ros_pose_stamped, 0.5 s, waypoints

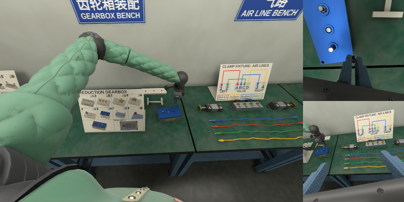R 421 -584 1372, 77 40 -50, 46 -89 1, 110. L 770 14 930, 0 0 -100, 100 6 0, 9. Base. Head 16 47. Camera 138 17 1591, 65 19 -74, 28 -96 -1
right_pose: {position: {x: 0.4209, y: -0.5835, z: 1.3717}, orientation: {x: -0.841, y: -0.207, z: -0.487, w: 0.115}}
right_gripper: {position: 0.1100}
left_pose: {position: {x: 0.7696, y: 0.0140, z: 0.9298}, orientation: {x: -0.685, y: -0.729, z: -0.001, w: 0.002}}
left_gripper: {position: 0.0086}
base: {forward: 0.0000, left: 0.0000, turn_left: 0.000}
head: {pan: 0.279, tilt: 0.820}

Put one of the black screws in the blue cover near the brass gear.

right_pose: {position: {x: 0.4205, y: -0.5823, z: 1.3725}, orientation: {x: -0.840, y: -0.207, z: -0.488, w: 0.115}}
left_pose: {position: {x: 0.7698, y: -0.0077, z: 0.9242}, orientation: {x: -0.669, y: -0.743, z: 0.002, w: 0.000}}
left_gripper: {position: 0.0003}
head: {pan: 0.278, tilt: 0.820}
